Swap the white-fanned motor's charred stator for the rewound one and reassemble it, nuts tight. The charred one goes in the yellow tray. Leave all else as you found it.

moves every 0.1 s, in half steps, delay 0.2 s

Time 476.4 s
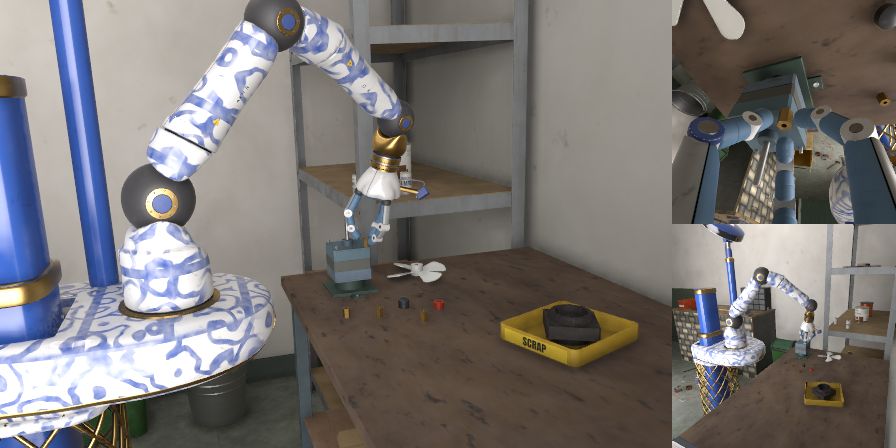C513 R512574554475596515445499417026t500479646i518510646m482511647e474472498

R494434487505470493500t500499500m500499500
R488464472510440487500
R485498462515414482500
R484518455515404480500
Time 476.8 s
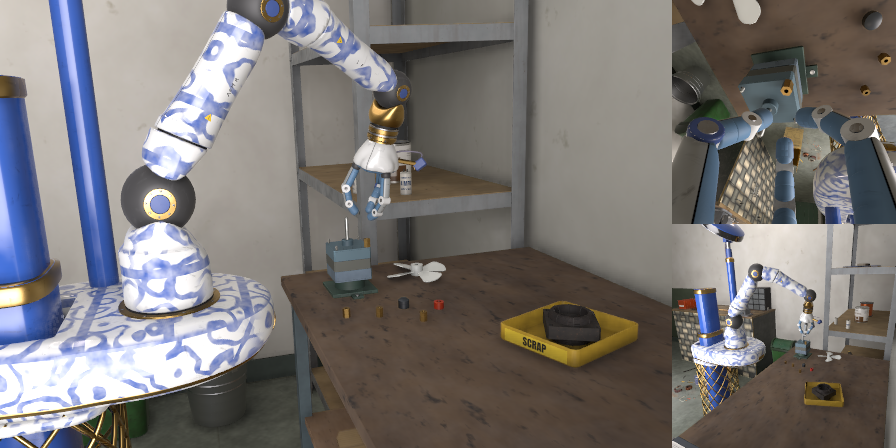C513 R510561551477596514466505406027t500479646i519510646m482511647e468467494

R482526455513400480500
R482526455511400479500
R482526455511398481500
R483526453509398483500e486490472
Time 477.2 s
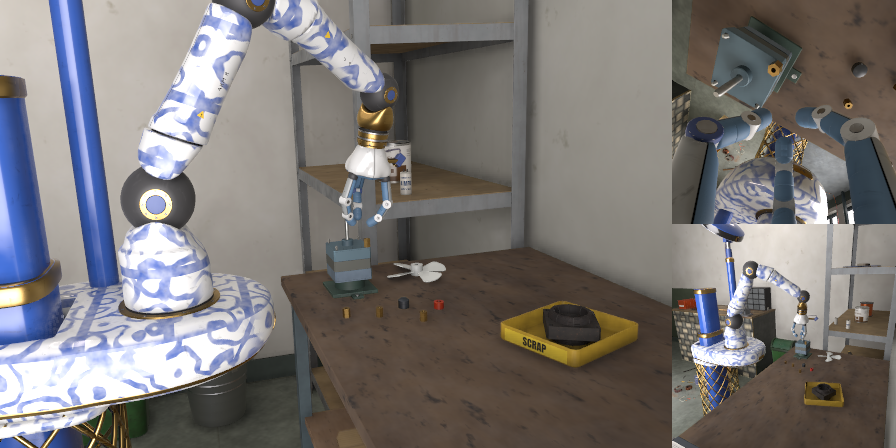C513 R507566541484598510538515409027t500478646i519510646m482511647e463464488

R483528453506398485500e488490472
R482526455504398484500e485490478
R480526455502398486500e482492481
R480530455500398488500e484494482
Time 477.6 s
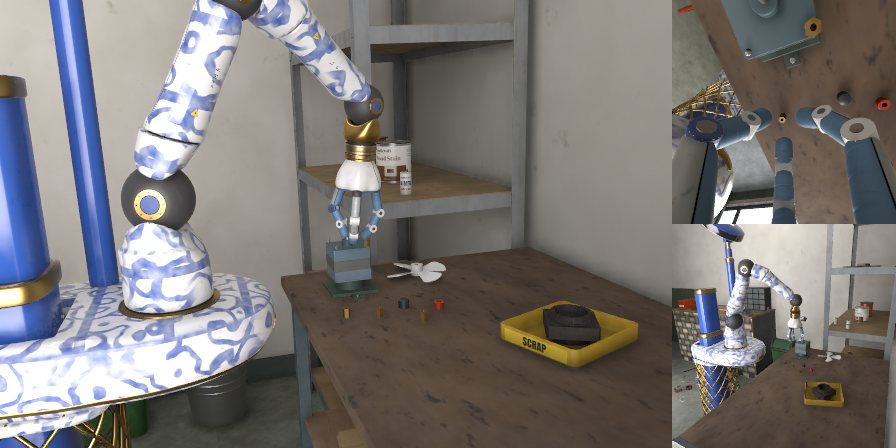C513 R503572532491599506591511460027t500478646i519510646m482511647e460461483

R482534455500400488500e492496483
R484550457497406490500
R485566462497418492500
R489574476497446495500
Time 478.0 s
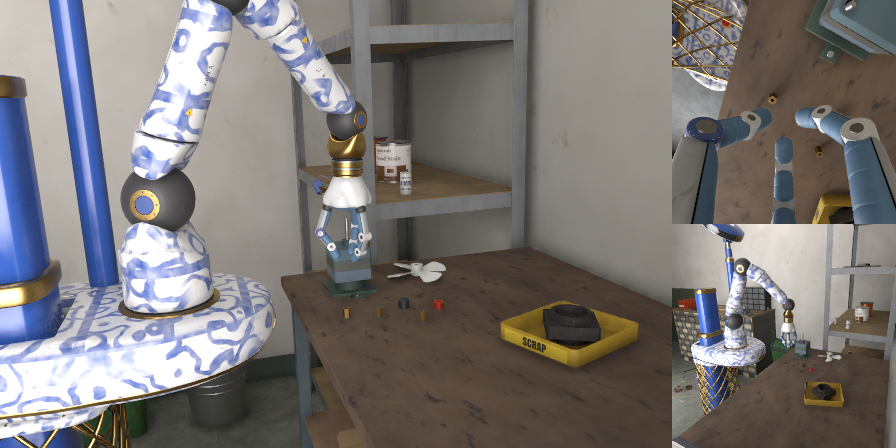C513 R500580522498600502595501531027t500478646i519510646m482511647e459461479

R495572491498476498500
R498560498
R500542500500500500500
R498522500
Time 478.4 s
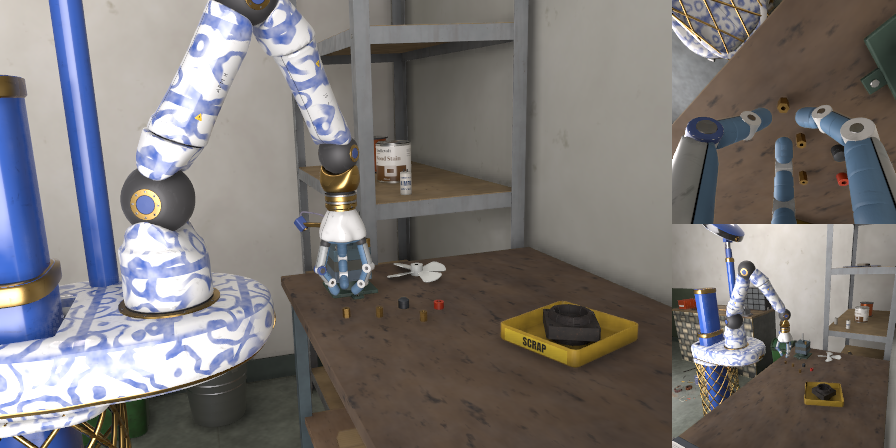C513 R498595519500600500584500554027t500478646i519510646m482511647e469466481

hold
hold
hold
R500510500
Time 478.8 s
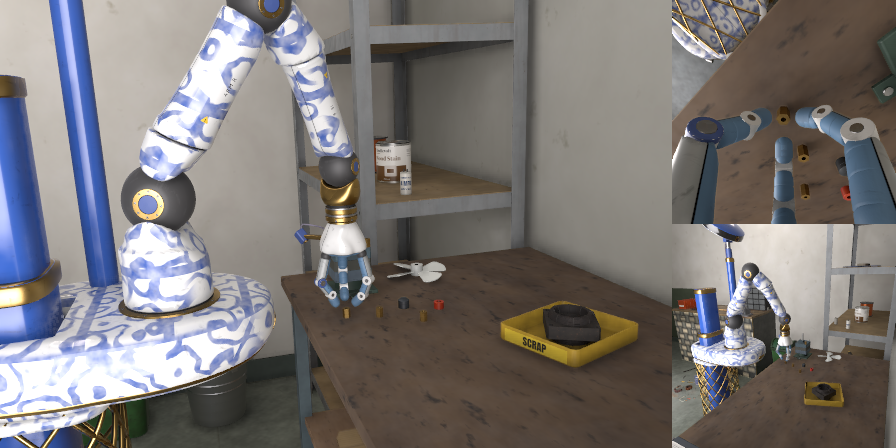C513 R498598519500600500584500554027t500478646i519510646m482511647e471467482

R500522500500502500500
R502528498500504500500
R500524498
R500514500500502500500
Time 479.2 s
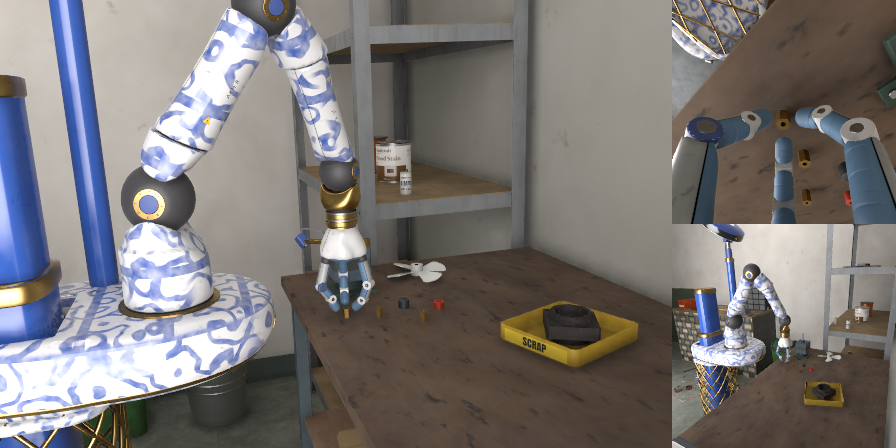C513 R498602519500600500585500553027t500478646i519510646m482511647e474469484

hold
R500500500
hold
Rt500502500i498499500m503499500
Rt500504500i496498500m505497500
hold
Rt500504500i496498500m505497500
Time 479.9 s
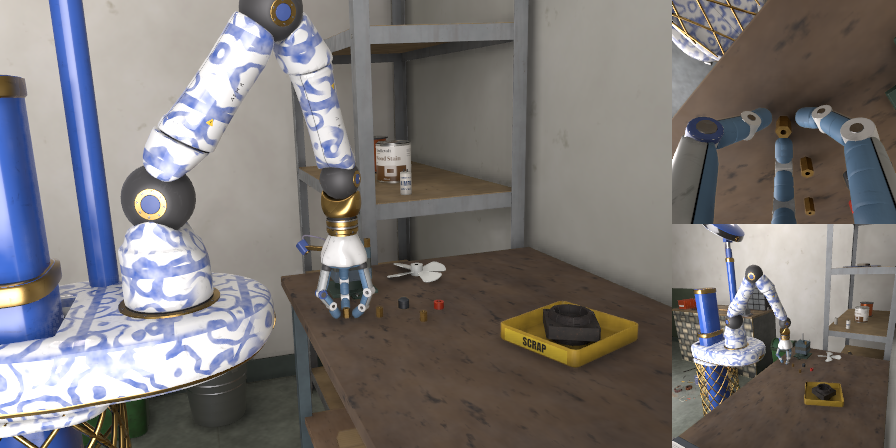C513 R498604519500600500586500552025t500479646i518510646m483510647e475470485

Rt500504500i496498500m505497499
Rt500504500i496498500m505497499
Rt500504500i496498500m505497500
Rt500504500i496498500
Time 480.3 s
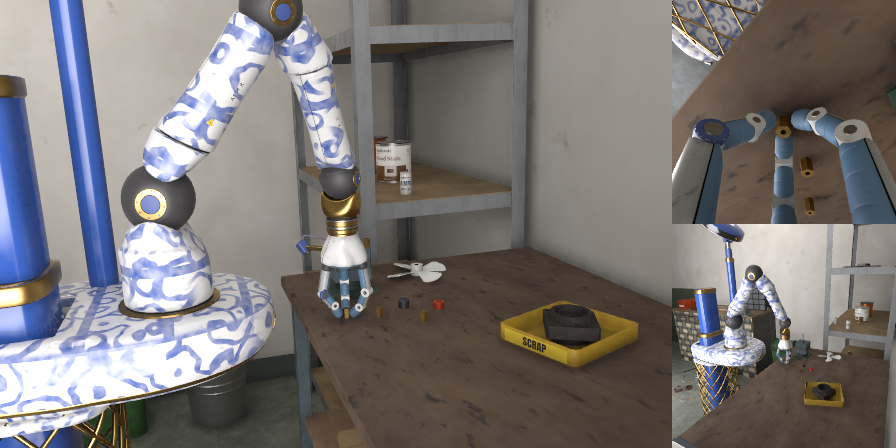C513 R498604519500600500586500552014t500484646i514508647m488507647e475470485

Rt500501500i497499499m502499499
Rt500505497i492496495m507496495
Rt500509495i488493492m512493491
Rt500510494i487492491m513492491
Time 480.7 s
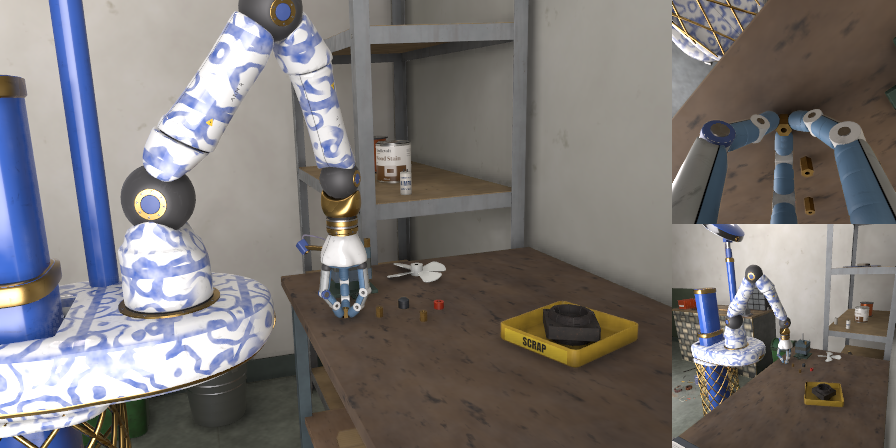C513 R498603519500600500586500552010t500486647i511507647m490506647e475470485

R500498500t500509495i488493493
R500488500m512493493
R500474500
R500454500m512494493
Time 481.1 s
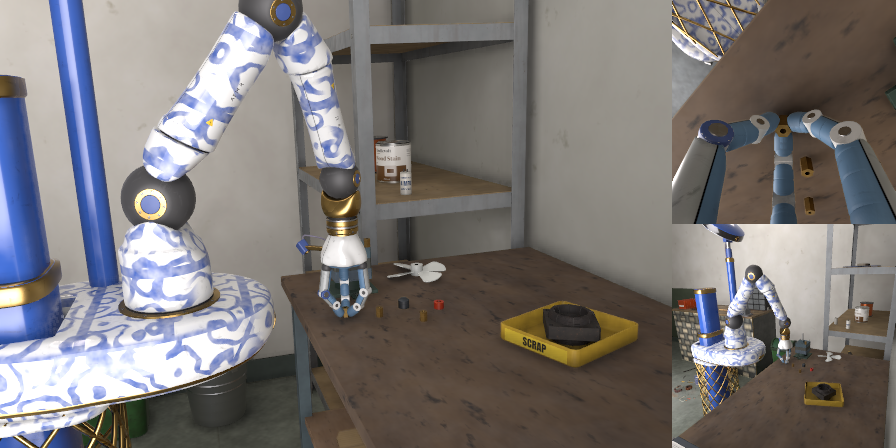C513 R498603519500600500586500552008t500487646i511506646m491505646e474469484

R500434500500498500500
R499416506500486500500
R498406516500468500500
R496410530500440502500
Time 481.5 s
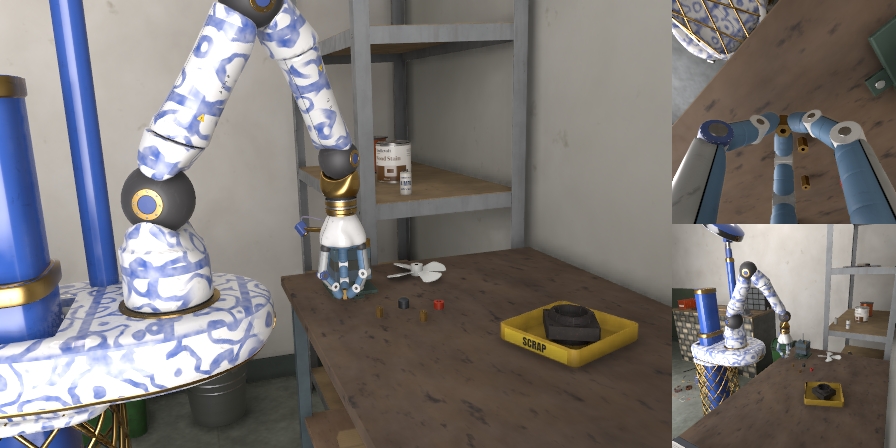C513 R498590519500600500583500555008t500487646i511506646m491505646e464463480

R494420540500414502500e466488485
R493436546500400502500
R493450548500396502500
R493464549500394502500
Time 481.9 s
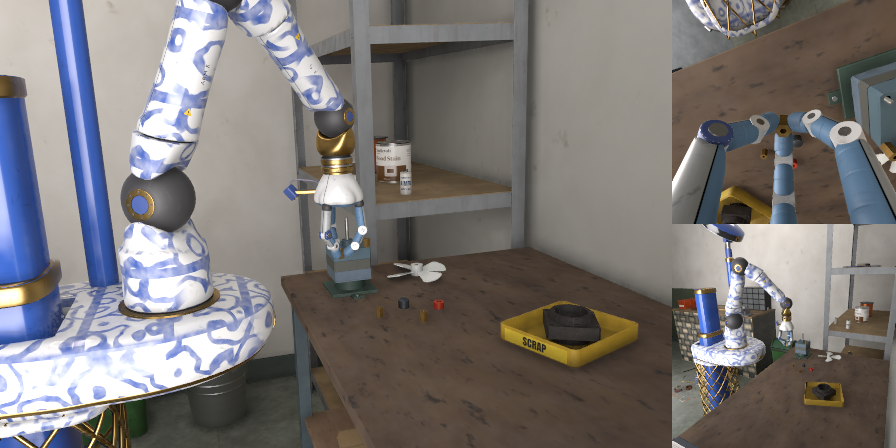C513 R497573527500600500542500591008t500487646i511506646m491505646e455460477

R493472549500394502500
R493478549500394500500e544518488
R493482549500394500500
R493484548500394502500
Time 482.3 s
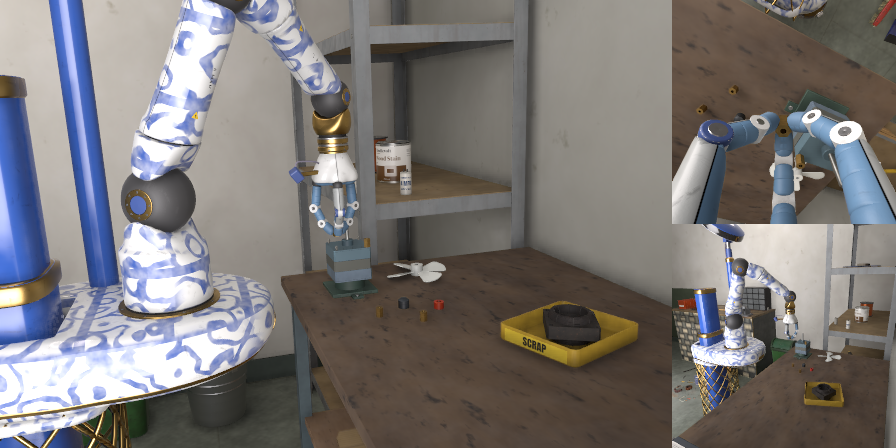C513 R495566537500600500466500594008t500487646i511506646m491505646e461462476

R493484548500396502500
R493484549500394500500
R491484549502394500500
R491484549500396502500
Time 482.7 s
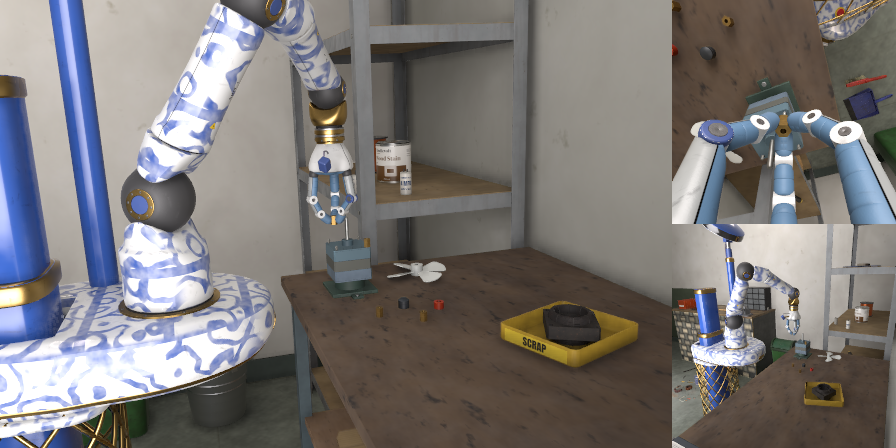C513 R494562547500600499410500544008t500487646i511506646m491505646e473468475

R493484548500396502500e556544516
R493486549500394500500e553548522
R493492548500394500500
R493508548500398500500
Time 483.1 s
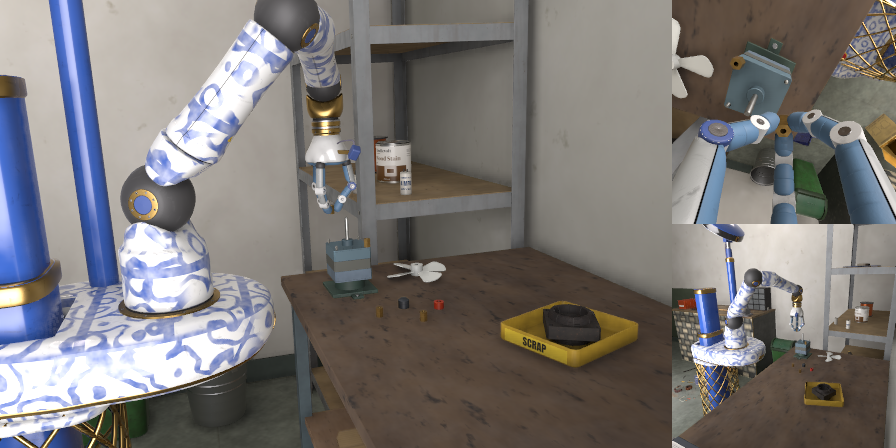C513 R492559558500600500405500469008t500487646i511506646m491505646e484477479

R494528544500408500500
R494550527502438500500
R496560512502472500500
R498550502500492500500
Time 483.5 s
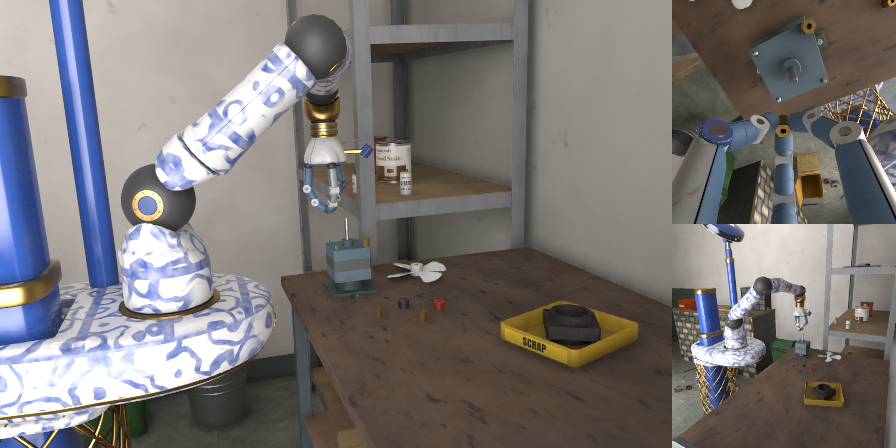C513 R491565566500600500442500418008t500487646i511506646m491505646e493487486

R500536500500498500500
R500518500
hold
hold
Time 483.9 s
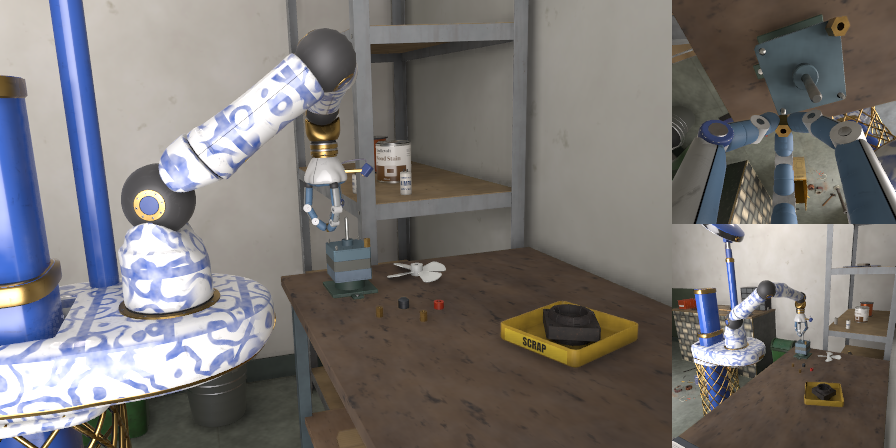C513 R491573567500600500446500416008t500487646i511506646m491505646e495490488

hold
R498508500
R496516499
R498518500
R500516500
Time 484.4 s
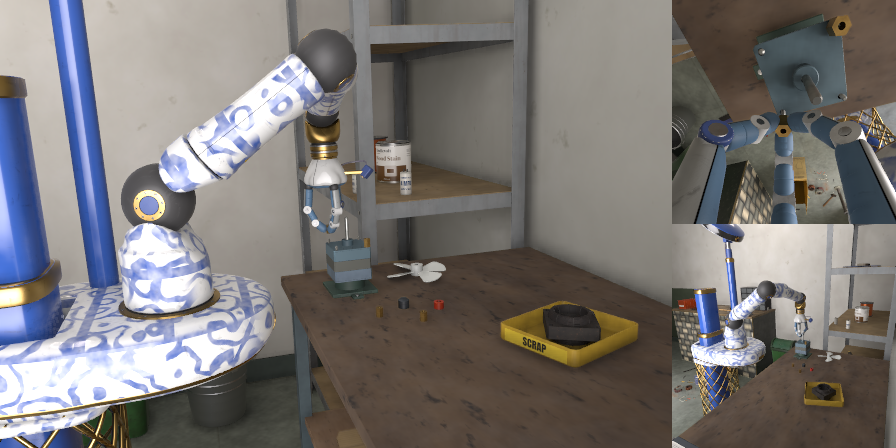C513 R490574567500600500445500416008t500487646i511506646m491505646e495490488

R500514500i489493494m512493493
R500512500e508510501
hold
hold
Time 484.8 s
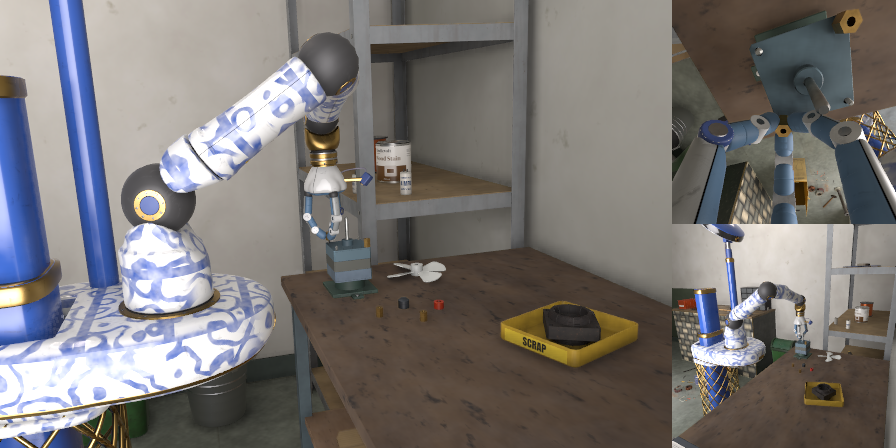C513 R490578567500600500445500416008t500487646i511506646m491505646e496492489

hold
R498500500497538490500
R498500502493578479500
R498500502494594473500
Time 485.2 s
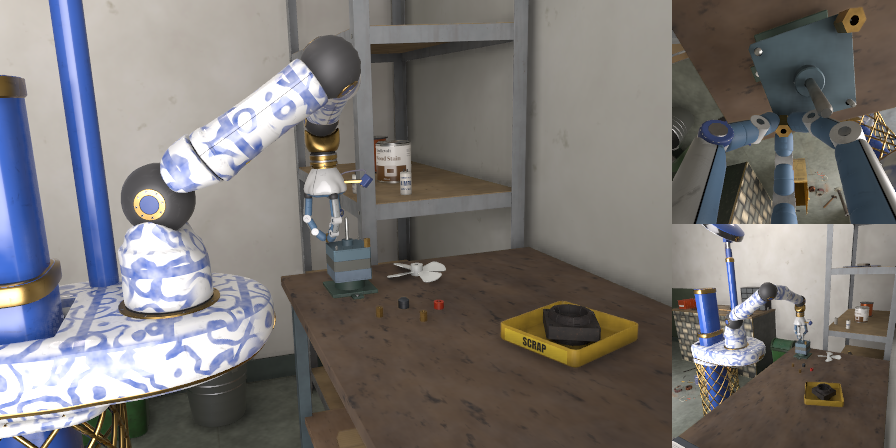C513 R490578567501600500443500418008t500487645i511506646m491505646e495490490

R498498502498594469500e452462550
R498498502503594466500
R498498502507594467500
R500498500514600472500
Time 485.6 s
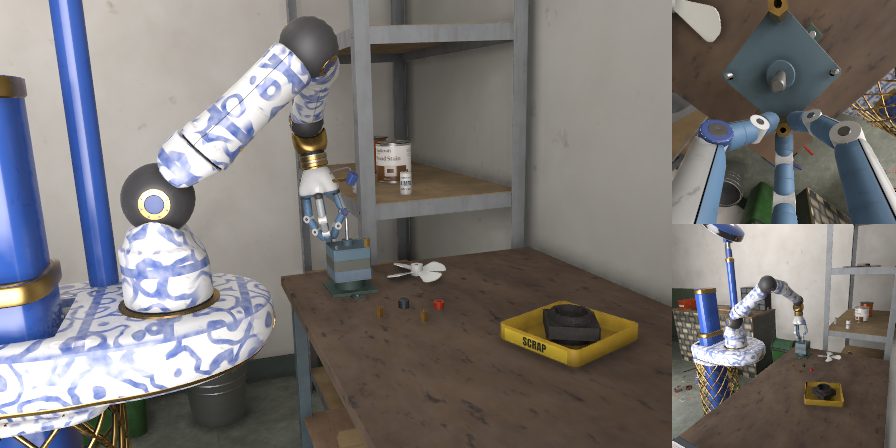C513 R490578567517598490405514471008t500486646i511505646m491505646e485482500

R500498498523604479500
R500498498527606482500t500510495i488495493m511492493
R500498498529606484500e477486509
R498498498529606484500
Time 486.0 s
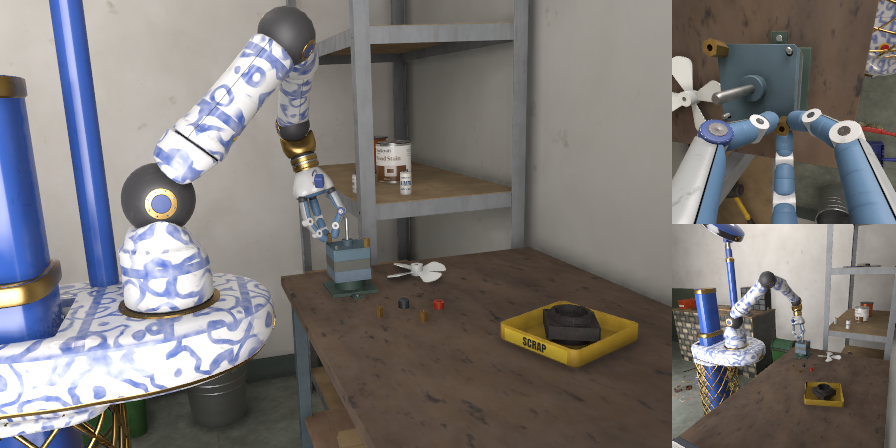C513 R490578567525596485415529543008t500486646i511505646m491506646e476477506

R498498498529606482500
R498500498529606482500i490495495m512491492
R498500500529606484500
R500498500529606484500e480490509
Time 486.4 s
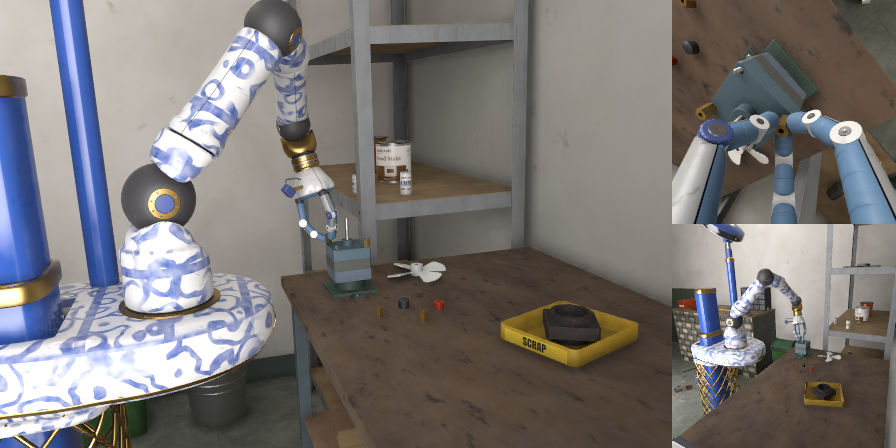C513 R490578567525596485474522594008t500486646i510506645m490506646e471473508

R498498500529608484500m513490490
R498500500529608482500
R498500500529606482500
R498498500529606482500
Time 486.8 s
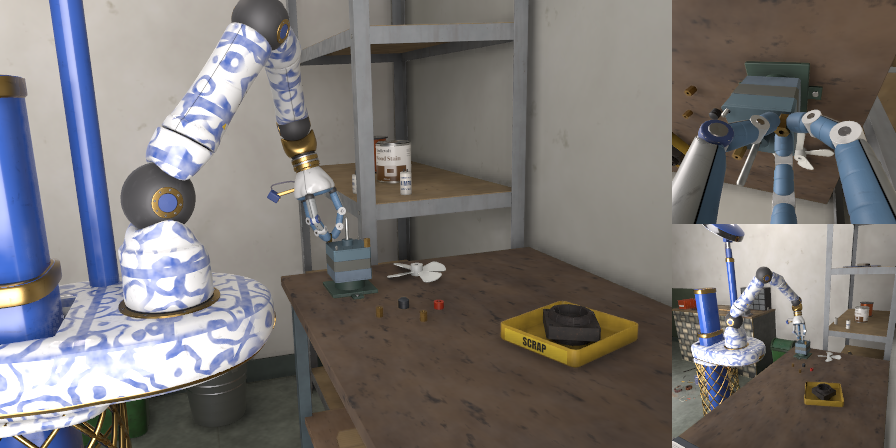C513 R490578567525596485550501586008t500487645i510506645m490506647e466471510

R498498500529606484500
R500498500529606482500t500508497m515489490
R500500502529606482500e483496508
R500500502529606482500
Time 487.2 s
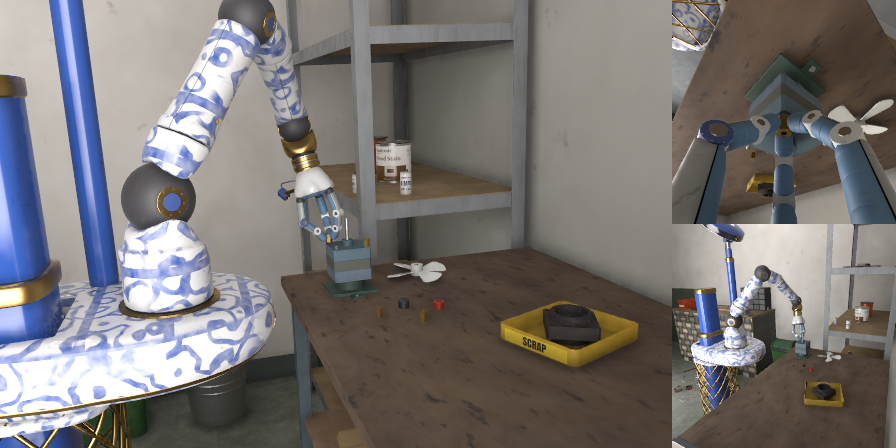C513 R490578567525596485595480525008t500488645i510506646m489506646e460469512

R500500500529606482500
R500500500529606482500
R500500500529606482500t499507497i488494494
R502500500529606482500
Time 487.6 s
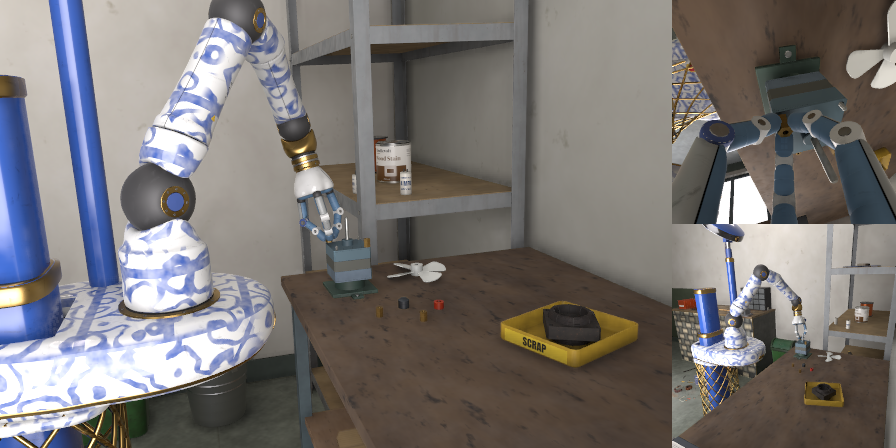C513 R490578567525596485580471447008t500489645i511506646m490506646e456468514

R502500500527598484500
R502500500516562490500
R502500500507524497500i487495492m513489491
hold
